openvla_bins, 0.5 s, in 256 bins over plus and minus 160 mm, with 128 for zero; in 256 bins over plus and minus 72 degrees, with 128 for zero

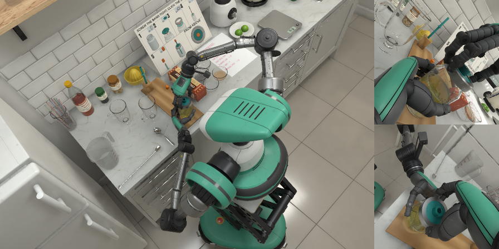R -10 -115 1445, 13 53 84, -65 68 -33, 63, tips 12 9 124, 26 86 125, 6 89 125, -10 43 56, -22 42 51. L -6 -80 1499, 47 -75 47, 88 33 -34, 73, tips 16 -3 124, 21 -91 126, 4 -91 125, -12 -92 121, -27 -90 109. Base. Camera 2229, -12 -50 -85

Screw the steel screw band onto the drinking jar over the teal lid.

128 128 128 128 128 128 176 119 92 137 132 148 130 129 149 132 128 128 128 128 128 128 128 128 128 128 128 128 154 128 128 128 128 128 128 128 128 128 128 128 128 128 128 128 128 128 128
